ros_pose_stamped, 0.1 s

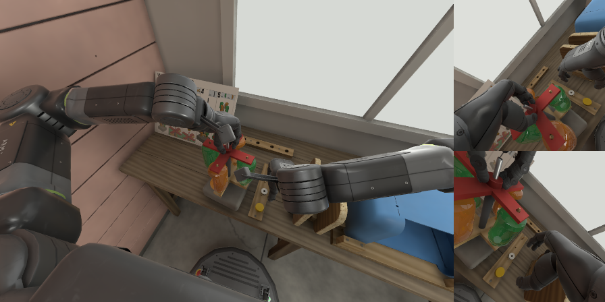R 345 -42 923, 0 0 -100, 100 4 0, 68, tips 15 5 124, 24 88 125, 6 88 125, -10 40 66, -21 39 59. L 381 105 1012, 0 -3 -100, -89 46 -1, 17, tips 15 -30 124, 24 -63 126, 6 -62 125, -10 -42 56, -22 -42 51. Base. Head 16 48. Camera 91 22 1366, 60 18 -78, 27 -96 -1
right_pose: {position: {x: 0.3447, y: -0.0416, z: 0.9227}, orientation: {x: -0.692, y: -0.722, z: 0.001, w: 0.001}}
right_gripper: {position: 0.0682}
right_thumb: {thumb_x: 0.0151, thumb_y: 0.0048, thumb_z: 0.1243}
right_index: {index_x: 0.0240, index_y: 0.0878, index_z: 0.1251}
right_middle: {middle_x: 0.0062, middle_y: 0.0881, middle_z: 0.1252}
right_ring: {ring_x: -0.0098, ring_y: 0.0402, ring_z: 0.0660}
right_little: {little_x: -0.0211, little_y: 0.0392, little_z: 0.0593}
left_pose: {position: {x: 0.3813, y: 0.1054, z: 1.0121}, orientation: {x: 0.519, y: -0.855, z: 0.010, w: 0.009}}
left_gripper: {position: 0.0167}
left_thumb: {thumb_x: 0.0147, thumb_y: -0.0305, thumb_z: 0.1242}
left_index: {index_x: 0.0237, index_y: -0.0627, index_z: 0.1256}
left_middle: {middle_x: 0.0059, middle_y: -0.0617, middle_z: 0.1247}
left_ring: {ring_x: -0.0103, ring_y: -0.0420, ring_z: 0.0561}
left_little: {little_x: -0.0220, little_y: -0.0422, little_z: 0.0509}
base: {forward: 0.0000, left: 0.0000, turn_left: 0.000}
head: {pan: 0.272, tilt: 0.842}

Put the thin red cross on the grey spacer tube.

right_pose: {position: {x: 0.3567, y: -0.0404, z: 0.8998}, orientation: {x: -0.676, y: -0.737, z: 0.008, w: -0.010}}
right_gripper: {position: 0.0559}
right_thumb: {thumb_x: 0.0151, thumb_y: 0.0138, thumb_z: 0.1243}
right_index: {index_x: 0.0240, index_y: 0.0788, index_z: 0.1251}
right_middle: {middle_x: 0.0062, middle_y: 0.0801, middle_z: 0.1252}
right_ring: {ring_x: -0.0098, ring_y: 0.0402, ring_z: 0.0651}
right_little: {little_x: -0.0213, little_y: 0.0392, little_z: 0.0592}
left_pose: {position: {x: 0.3814, y: 0.1055, z: 1.0122}, orientation: {x: 0.519, y: -0.855, z: 0.010, w: 0.009}}
left_gripper: {position: 0.0022}
left_thumb: {thumb_x: 0.0157, thumb_y: -0.0355, thumb_z: 0.1232}
left_index: {index_x: 0.0237, index_y: -0.0597, index_z: 0.1246}
left_middle: {middle_x: 0.0059, middle_y: -0.0597, middle_z: 0.1236}
left_ring: {ring_x: -0.0105, ring_y: -0.0422, ring_z: 0.0560}
left_little: {little_x: -0.0215, little_y: -0.0418, little_z: 0.0512}
base: {forward: 0.0001, left: 0.0000, turn_left: 0.000}
